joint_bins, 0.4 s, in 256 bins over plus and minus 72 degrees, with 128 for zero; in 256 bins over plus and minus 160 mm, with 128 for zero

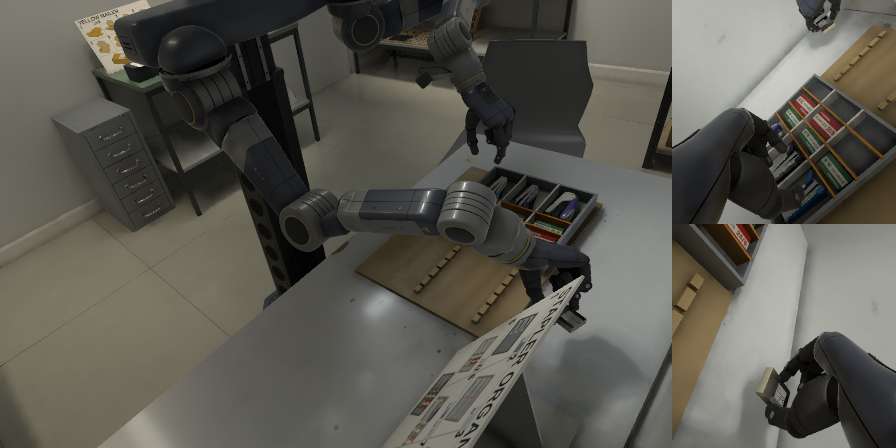R joints -2 53 -9 53 31 -65 -75, 709 -74 823, 47 -15 -87, 30 95 0, 16, tips 15 25 125, 15 68 126, 7 43 67, -10 41 59, -22 41 54. L joints 60 93 -95 124 57 -64 63, 440 170 892, 0 0 -100, -98 17 0, 26, tips 15 -19 124, 15 -75 125, 6 -44 74, -10 -41 66, -22 -39 59. Torso joints 492. Base. Camera 845 -585 1397, -62 50 -61, 71 69 -16

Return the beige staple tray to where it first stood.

128 127 129 117 132 138 120 5 128 128 128 128 128 128 128 128 128 128 128 128 128 128 128 128 128 128 128 128 128 128 68 128 128 128 128 128 128 128 128 128 128 128 128 128 128 128 128 128 128 128
